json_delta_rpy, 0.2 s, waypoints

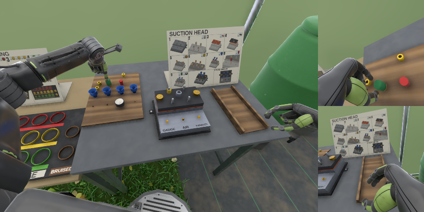R 445 -351 105, -4 71 -70, 100 8 2, 37, tips 15 21 124, 23 73 125, 7 73 125, -10 40 66, -21 39 59. L 619 400 82, -1 -1 -100, -77 -64 1, 15, tips 15 -26 124, 15 -69 125, 6 -44 74, -10 -40 66, -22 -39 59. Base. Head 10 49. Camera 99 13 507, 65 12 -75, 18 -98 0

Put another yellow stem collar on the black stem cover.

{"right": {"position": {"x": -0.1, "y": 0.1, "z": -0.1}, "grip": 0.39, "thumb": {"thumb_x": 0.1, "thumb_y": 0.1, "thumb_z": 0.0}, "middle": {"middle_x": 0.0, "middle_y": -0.1, "middle_z": 0.0}, "ring": {"ring_x": -0.1, "ring_y": -0.1, "ring_z": 0.0}, "little": {"little_x": -0.5, "little_y": 0.1, "little_z": -0.5}}, "left": {"position": {"x": 8.3, "y": 38.7, "z": -8.1}, "rotation": {"roll": 0.4, "pitch": -0.4, "yaw": 7.2}, "thumb": {"thumb_x": 0.1, "thumb_y": 0.2, "thumb_z": 0.0}, "index": {"index_x": 0.0, "index_y": 0.4, "index_z": -0.1}, "middle": {"middle_x": -0.1, "middle_y": -0.3, "middle_z": 0.2}, "ring": {"ring_x": -0.1, "ring_y": 0.2, "ring_z": -0.7}, "little": {"little_x": 0.3, "little_y": 0.0, "little_z": -0.3}}, "base": {"forward": 0.0, "left": -0.1, "turn_left": 0.0}}
